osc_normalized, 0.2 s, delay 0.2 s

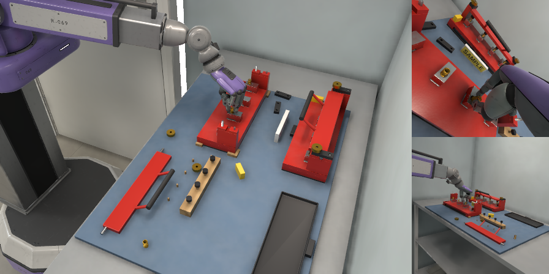R 692 201 83, 2 -16 -99, 100 5 1, 0, tips 16 39 122, 16 61 122, 7 33 75, -8 29 69, -17 31 61. Base. Camera 1029 -627 820, -33 64 -69, 89 46 0

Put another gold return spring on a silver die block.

[-0.001, 0.003, 0.002, -0.023, -0.005, 0.001, 1.00, 0.000, 0.000, 0.000, 0.000, 0.000, 0.000, 0.000, 0.000, 0.000, 0.000, 0.000, 0.000, 0.000, 0.000, 0.000, 0.000, 0.000, 0.000]
